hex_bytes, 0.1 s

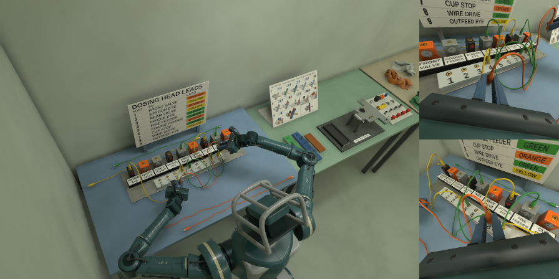R 142 1271 991, -71 66 24, 27 -5 96, 13. L -68 1341 787, 7 47 88, 99 4 -11, 13. Base. Camera 1451, 5 77 63, 100 -7 0

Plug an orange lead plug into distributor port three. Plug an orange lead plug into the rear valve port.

85A7EF8D88238A081DE667DB7F38A084383D7B2E7F800800800
